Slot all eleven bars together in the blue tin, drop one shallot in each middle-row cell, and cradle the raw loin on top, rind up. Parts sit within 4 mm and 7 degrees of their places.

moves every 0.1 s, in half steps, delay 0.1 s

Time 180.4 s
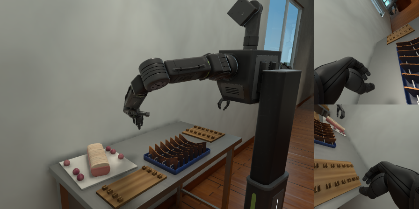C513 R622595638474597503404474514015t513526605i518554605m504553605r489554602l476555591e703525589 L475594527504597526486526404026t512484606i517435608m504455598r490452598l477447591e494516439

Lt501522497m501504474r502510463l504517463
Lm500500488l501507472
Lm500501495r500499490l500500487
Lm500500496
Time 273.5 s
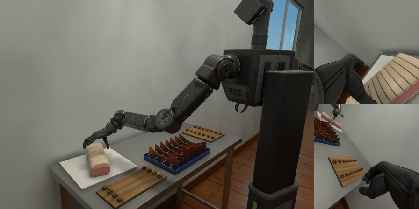C513 R648595619475597508408474530015t513526605i518554605m504553605r489554602l476555591e720525557 L420617504479597491590523537081t513521598i517401598m503400599r490399596l476403579e510569470

hold
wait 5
L504518500
L508538501
L508556503
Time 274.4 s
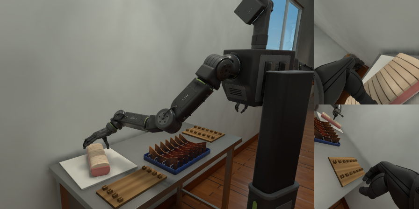C513 R648595619475597508408474530015t513526605i518554605m504553605r489554602l476555591e720526557 L420618504479597491590523537081t513521598i517401598m503400599r490399596l476403579e511569471

L506560501
L504558500
L502550498
L500534498
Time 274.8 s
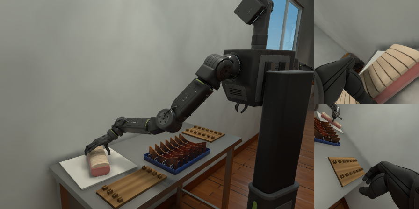C513 R648595620475597508408474530015t513526605i518554605m504553605r489554602l476555591e720526557 L421628504479597491590523537081t513521598i517401598m503400599r490399596l476403579e511570475

hold
hold
Lt500497501i500504502m500502502r500504502l500503502
L502498498t500495503i500506504m500505503r500506503l500505504
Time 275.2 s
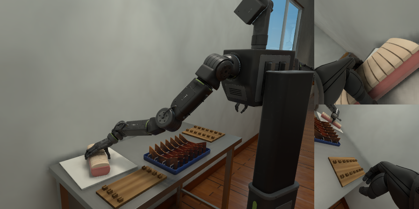C513 R648595620475597508408474530015t513526605i518554605m504553605r489554602l476555591e720526557 L421632504479597491590523537081t513521598i517401598m503400599r490400596l476403579e511569476

Lm500505503r500506503
Li500506503m500505503r500505503l500505504
Li500504502m500505503r500504503l500505503
Lt500496502i500502501m500505503r500504502l500505503
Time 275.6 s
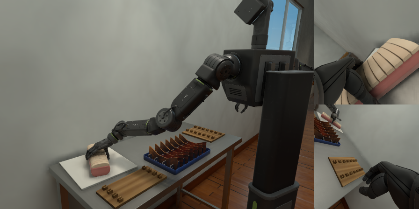C513 R648595619475597508408474530015t513526605i518554605m504553605r489554602l476555591e720526557 L421631504478597491590523537081t513516601i517406602m503406603r490406600l476409584e511569476

Lt500494503m500505502r500505502l500504503
Lt500493503m500505501r500505501l500501501
Lt500496501m500505500
Lt500498501i500503501m499500500r500504500l500498499
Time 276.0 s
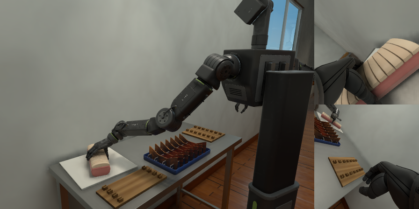C513 R649595619475597508408474530015t513526605i518554605m504553605r489554602l476555591e720526557 L421631504478597491590523537081t512513602i518406602m504411605r490411602l476412586e511569476

Lt500482504i500511504m500504501r500502501l501500500
Lt501464504i500519505m500509501r500504501l500501501
Lt502451500i500525505m500514501r500507502l500502501
hold
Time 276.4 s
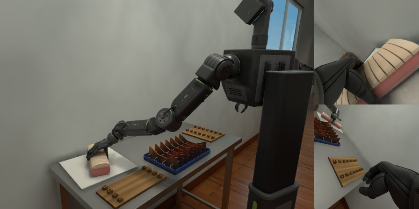C513 R649595620475597508408474530015t513526605i518554605m504553605r489554602l476555591e720526557 L421631504478597491590523537081t513508604i518410603m503412606r490412602l476412586e511570476

Lt502453498i499526505m500517500r500508501
Lt501456498l500499499
hold
hold
